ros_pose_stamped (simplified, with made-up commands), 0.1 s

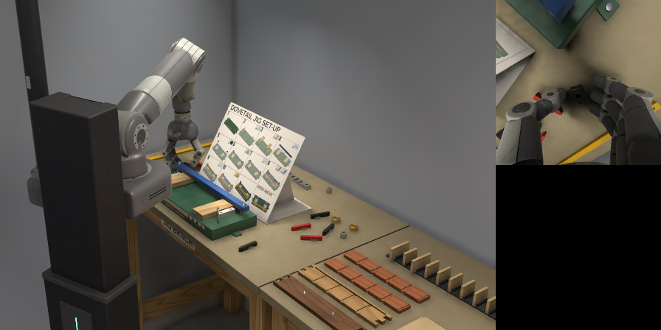R 688 274 24, 0 0 -100, -30 95 0, 44, tips 0 -35 176, 30 33 178, 0 33 178, -30 32 178. Base. Camera -1190 -1150 1053, 78 48 -40, 52 -85 0
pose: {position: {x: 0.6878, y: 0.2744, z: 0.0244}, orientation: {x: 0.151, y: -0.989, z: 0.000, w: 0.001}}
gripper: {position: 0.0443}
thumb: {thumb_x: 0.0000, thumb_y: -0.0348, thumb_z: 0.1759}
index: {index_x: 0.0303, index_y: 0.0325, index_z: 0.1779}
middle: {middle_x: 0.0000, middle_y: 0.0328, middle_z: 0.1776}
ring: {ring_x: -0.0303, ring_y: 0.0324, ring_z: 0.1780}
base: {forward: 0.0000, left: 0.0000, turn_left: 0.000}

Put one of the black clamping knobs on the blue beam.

pose: {position: {x: 0.6878, y: 0.2743, z: 0.0245}, orientation: {x: 0.151, y: -0.989, z: 0.000, w: 0.001}}
gripper: {position: 0.0374}
thumb: {thumb_x: 0.0000, thumb_y: -0.0304, thumb_z: 0.1754}
index: {index_x: 0.0303, index_y: 0.0297, index_z: 0.1779}
middle: {middle_x: 0.0000, middle_y: 0.0308, middle_z: 0.1776}
ring: {ring_x: -0.0303, ring_y: 0.0296, ring_z: 0.1780}
base: {forward: -0.0001, left: 0.0000, turn_left: 0.000}
